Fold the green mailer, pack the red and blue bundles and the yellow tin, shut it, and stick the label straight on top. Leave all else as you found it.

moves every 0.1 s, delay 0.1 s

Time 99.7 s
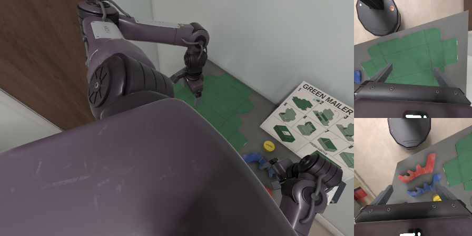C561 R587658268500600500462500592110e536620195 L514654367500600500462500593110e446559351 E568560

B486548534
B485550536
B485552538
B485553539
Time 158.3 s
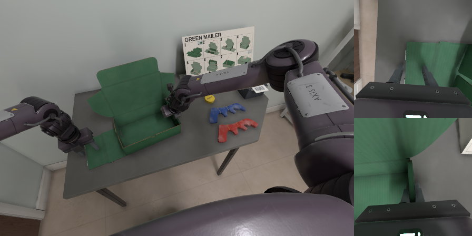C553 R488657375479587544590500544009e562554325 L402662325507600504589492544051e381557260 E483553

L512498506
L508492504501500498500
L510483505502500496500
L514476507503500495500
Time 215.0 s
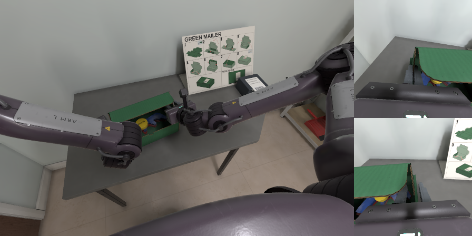C554 R491629363459547578588498547030e586551315 L435628336461547579590501544002e412541284 E483553

R512516483496499497500e516517489
R514512484493499496500e520514486
R518505494491498493500e524504483
R524497507490497491500
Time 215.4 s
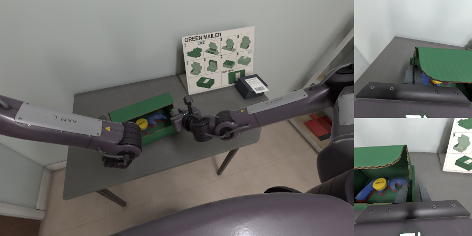C554 R497635358460557572587497550030e595556309 L435628336461547579590501544002e412541284 E483553

R530491516489497490500
R527482516486501495530
R513470508481512507500
R500460502476521516500
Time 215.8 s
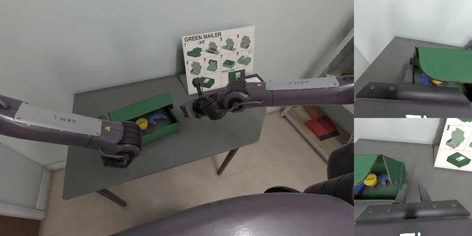C554 R507626364465572560589505546030e601550303 L435628336461547579590501544002e412541284 E483553

R495457499474524520500
R493457498474525520500e494483504
R492458498474525520500
R488462497476524519500
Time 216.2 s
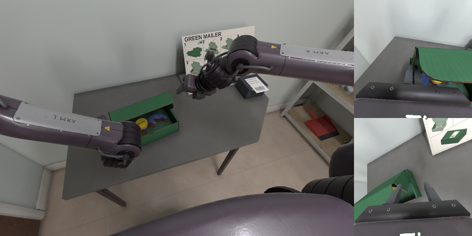C554 R505607364460581543590543502060e600543304 L435627336461547579590501544002e412540284 E483553

R481471496481524515500
R472481495486523511500
R461492492490523507500
R455501491493523503500
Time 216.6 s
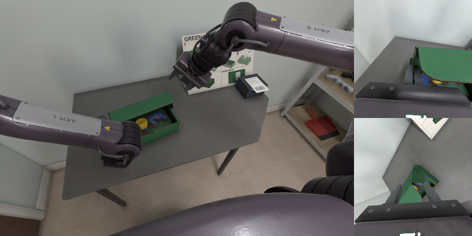C554 R493599362459583538574554460060e591540311 L435627336461547579590501544002e412540284 E483553

R452504490495522502500e445490528
R451505490495522502500e440491524
R452505489495522502500e436494519
R456505488496521502500e439495512
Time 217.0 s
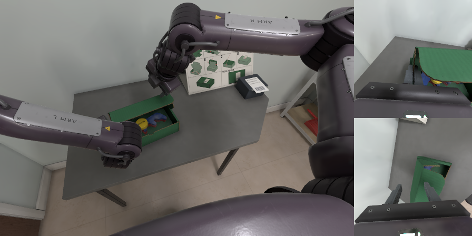C554 R473602358471585543554552434060e566537321 L435628336461547579590502544002e412541284 E483553

R465506487497517502500e450492505
R479507486498512502500e467493501
R496508485e488494499
R507510484e501496499 L501500498501500500528
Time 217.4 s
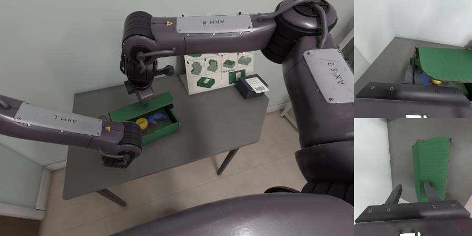C554 R463605352477586545540551424060e552533322 L435628336461547579590501544002e413541284 E483553

R510511483
R508510485 L503501496e506497502
R506508489 L506506491499499500500e526489508
L509509486497499499500e539484510
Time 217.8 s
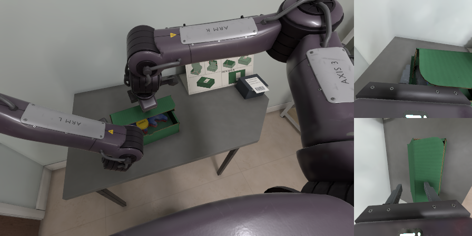C554 R466608347477586545540551424060e554533322 L436630334461546580590502543029e419540286 E483553

R501501499499500500500 L510513481495499498500e526490506
R501500499 L504513478492500497500e501493499
L491506479488501497500
L479497483486502497500
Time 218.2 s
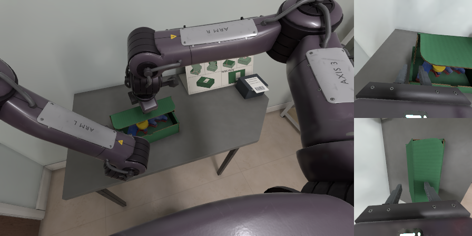C554 R466609347477586545540550423060e553534322 L436634326463557573590504543030e421534286 E483553

L470490483486503496500
L466490489486503493540e436465449
L469495506486502486540
L474499522487502481540
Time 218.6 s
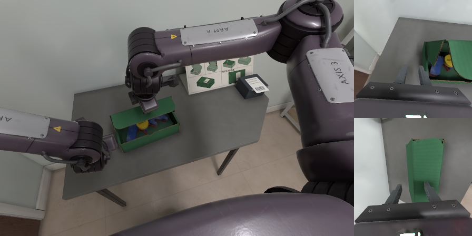C554 R466609347477586545540550423060e553534322 L423631324473575560592501539032e396520266 E483553

L477501532487503478540e455514456
L476503538485503477540e464532472
L477506542486503480529e481538495
L484510544489503485500e498537516
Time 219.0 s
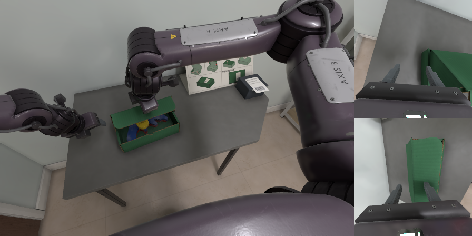C554 R466609347477587545540550423060e554534323 L413633341502590544590480537080e381530254 E483553

L494513543491502488500e512535531
L503513540491501490500e522529537
L514511535493501492500e529521538
L525509529496500496500
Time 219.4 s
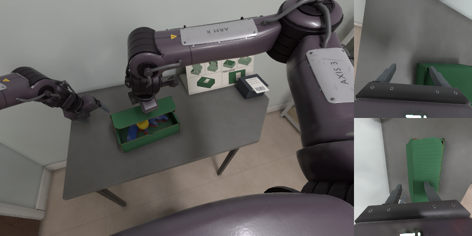C554 R466609347477587544540550423060e554533322 L413639358518593531587470538090e389542267 E483553

L533508523498500499500
L539508520498500499500
L542509519497500499500
L543509518497500499500
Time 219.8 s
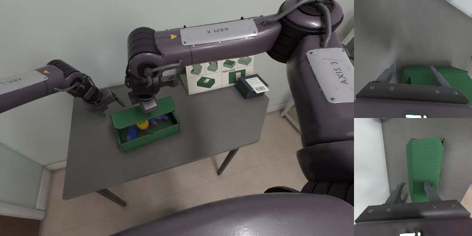C554 R466609347477586545540550423060e554533322 L429643368521594527587470540090e404548280 E483553

L542509518498499499500
L542509518498499499500
L531506513498500499500
L514502505
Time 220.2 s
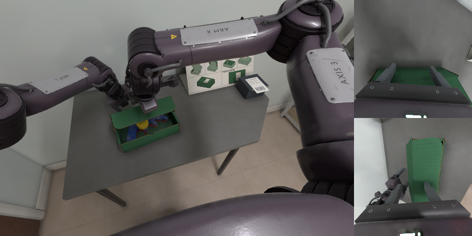C554 R466609347477587544540550423060e553533322 L446647376522595523586470541090e422554287 E483553

L501499499
hold
hold
hold
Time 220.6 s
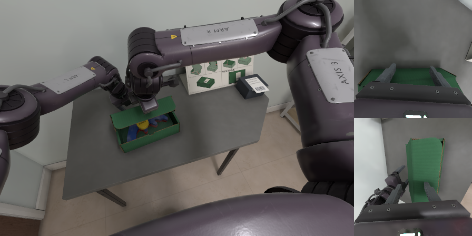C554 R466609347477587545540550423060e553533322 L446647376522595523586470541090e422555288 E483553

hold
L499499497
hold
hold
hold
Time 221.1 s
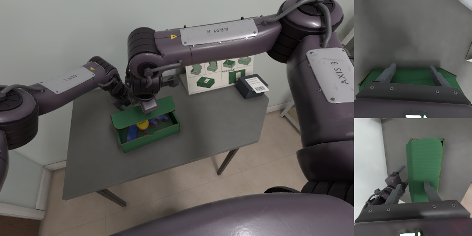C554 R466609347477587545540550423060e553533322 L446647376522595523586470541090e422554288 E483553

R503507494500503500500 L503499496500502500500
R505514489500506500496e492500500 L507499494500503500500
R505516489 L508499492500504500500
R503514492500502500493 L507498492500504500500
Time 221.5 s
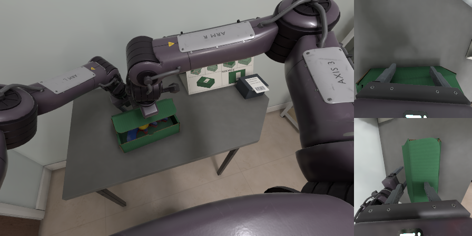C554 R468613344480587546536550421058e552533322 L448647375523595522588470538090e421553287 E483553

R502516495501501500500 L504499495
R500520498502500501497 L502500497
R500525499502500501500
R500527499502500501496
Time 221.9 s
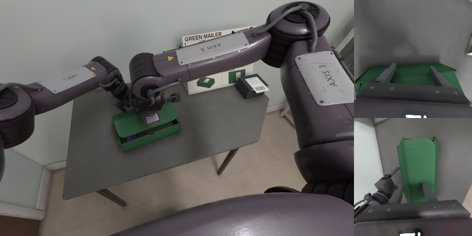C554 R468622343479586547535552422050e551538323 L449647374523595522588470536091e421553288 E483553

R499523502
R497516505501500501496
R497512507e496505501
R498510507501500500500
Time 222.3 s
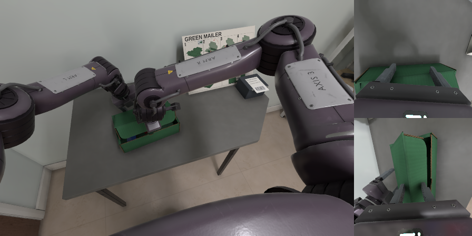C554 R467630344479585548535552422043e550542324 L449647374523595522588470536091e421553288 E483553

R499511504
R501515500501500500507
R502516497
R503514495500501500526
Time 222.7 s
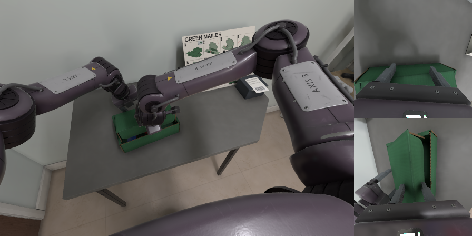C554 R468636344478585549535553423044e549545324 L449647374523595522588470536091e421553288 E483553

R504509493499501500500
R504504491498500499500
R505502489
R505502488498500499504
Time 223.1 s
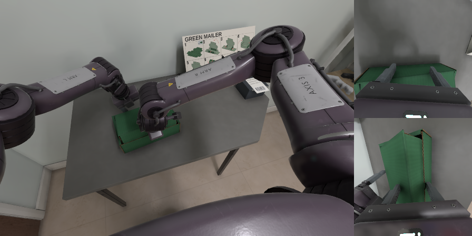C554 R469638340479586547535552422070e549547324 L450648374524595521588470536090e421553287 E483553

R505508489495500498500
R504513491492500496500
R503515494492500496500
R502514496493500497500
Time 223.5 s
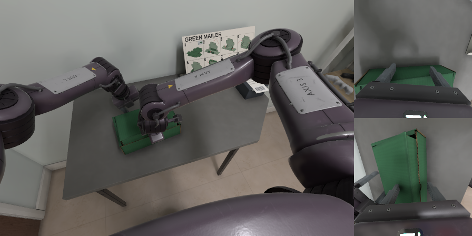C554 R471643337483590539537543418074e549549324 L449647374524595521588470536090e421553287 E483553

R501512497495500498500
R501511498497500498500e494504500
R501508499
R501505499
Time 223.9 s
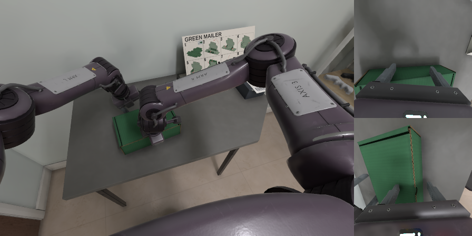C554 R471647336485592535538538416074e547550324 L449647374524595521588470536090e421553287 E483553

hold
R501503499
hold
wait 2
R506483500 L489480497502500502460
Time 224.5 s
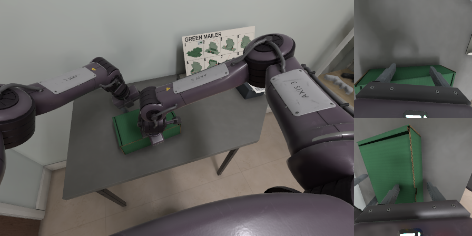C554 R471648337484592536538539416075e547551324 L449647374524595522588470536090e421553288 E483553

R514466501499500500460 L479463493504500504460
R530465506504501501460 L479463484507500503460e461470482
R548476510508502502460e551485493 L485476472508501500500
R562485514510502503500e566491486 L491491460510502497460e446497465
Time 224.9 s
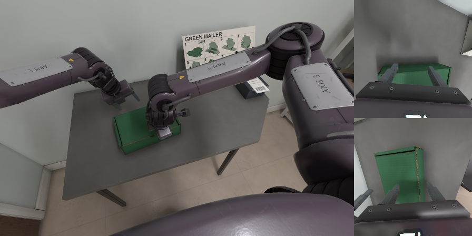C554 R481636338484591539537542417074e557545323 L442635369520594529589471534075e410543282 E483553

R567490516511502504462e575498476 L496502453511503495460e443511457
R566493516511502504500e576504466 L498507450512503494460e450516455
R564493516511503503500 L499507452512503494460e460512454
R563494516511503503500 L500510466507502496460
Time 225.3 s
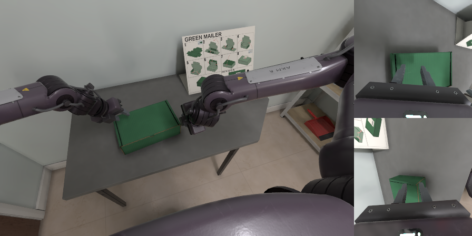C554 R513632347480581555531559425032e597544308 L439636347528584545588458523027e381546258 E483553

R563494517511502503500 L501512486
R564497519510502503500 L502514498
R565500522511502504500 L501515501500500500500
R565501524512502504500 L499510500
